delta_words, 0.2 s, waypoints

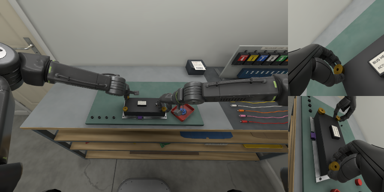R 101 468 319, 1 100 -2, -74 2 68, 18, tips 11 23 104, 20 52 105, 5 55 107, -8 33 52, -17 33 47. L -96 467 399, 0 100 -1, 1 -1 -100, 19, tips 13 -24 104, 20 -56 105, 5 -55 105, -8 -34 50, -18 -33 45. Base. Head 0 49. Camera 557, 0 75 66, 100 0 0

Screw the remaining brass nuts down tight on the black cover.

R right 1 up 1 away 2 tipaway 1 cw 49 close 15t503514496i499494498m500489496r500500497l500500498 L down 1 near 1 cw 46 close 15t501487496i499507498m501508497r500499497l500499498 B500500500 E495500
